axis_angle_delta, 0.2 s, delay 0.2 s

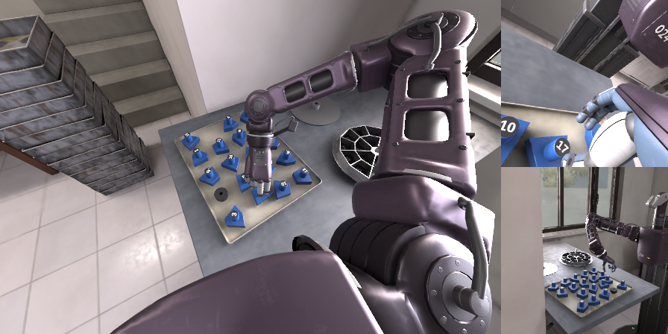R 302 -129 97, -1 1 -100, -92 39 1, 37, tips 13 14 104, 20 64 105, 5 64 105, -8 33 55, -18 33 50. Base. Head -20 57. Camera 116 -26 510, 51 -18 -84, -34 -94 0

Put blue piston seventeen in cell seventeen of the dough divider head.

position: 0.3 -0.2 -0.4; rotation: -0.03 -0.04 -1.00 0.9; thumb: 0.0 0.0 0.0; index: 0.0 0.0 0.0; middle: 0.0 0.0 0.0; ring: 0.0 0.0 -0.1; little: 0.0 0.0 -0.1
base: 0.0 0.0 0.0
